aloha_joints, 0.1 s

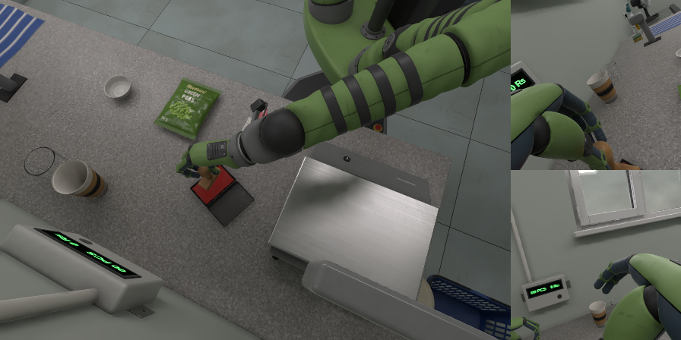R joints -29 4 -7 105 58 17 -33, 590 12 364, 17 78 -60, 92 9 39, 118, tips 15 -28 141, 23 110 144, 6 110 144. L joints 54 18 48 99 -8 19 -33, 691 392 131, 28 -8 -96, -92 25 -29, 27, tips 15 -20 147, 23 -63 144, 5 -62 144. Torso joints 377. Camera 629 635 714, -7 -33 -94, -94 35 -5
[0.950, 0.312, 0.844, 1.722, -0.132, 0.326, -0.569, 0.23, 0.015, -0.020, 0.147, 0.023, -0.063, 0.144, 0.005, -0.062, 0.144, -0.512, 0.067, -0.118, 1.836, 1.005, 0.303, -0.582, 1.00, 0.015, -0.028, 0.141, 0.023, 0.110, 0.144, 0.006, 0.110, 0.144, 0.377]

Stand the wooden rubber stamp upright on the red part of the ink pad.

[1.028, 0.393, 0.940, 1.709, -0.114, 0.349, -0.698, 0.11, 0.017, -0.036, 0.147, 0.022, -0.051, 0.140, 0.006, -0.057, 0.142, -0.513, 0.067, -0.118, 1.836, 1.004, 0.303, -0.581, 1.00, 0.015, -0.028, 0.141, 0.023, 0.110, 0.144, 0.006, 0.110, 0.144, 0.377]
